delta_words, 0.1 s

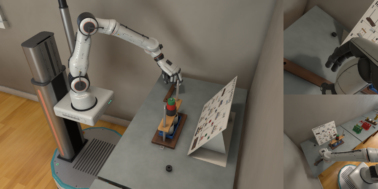R 158 975 1334, 0 100 0, 89 0 -46, 44, tips 21 34 176, 34 99 178, 9 99 178, -14 57 94, -30 55 84. Base. Camera 1055, -3 62 78, 100 4 0

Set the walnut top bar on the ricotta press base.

R right 5 down 25 away 14 ccw 3 close 1t500500500i500500500m500500500r500500500l500500500 B500500500
